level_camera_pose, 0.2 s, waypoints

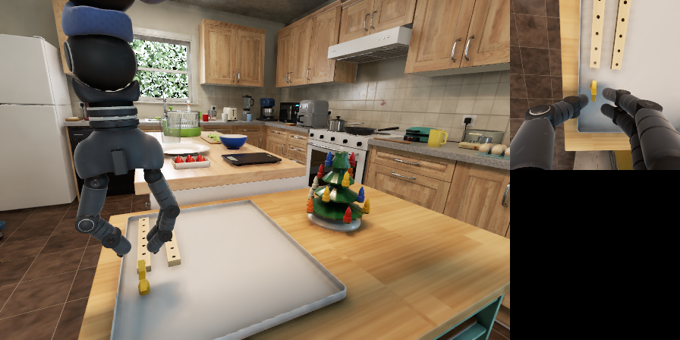R -181 212 337, 6 100 2, 90 -7 42, 22, tips 0 -23 176, 15 21 178, -15 21 178. Base. Camera 318, 1 26 97, 100 -3 0
R455553334506600502590493542022t500500500i500500500m500500500 B500500500

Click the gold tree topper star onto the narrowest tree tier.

R455554334506600502591494542021
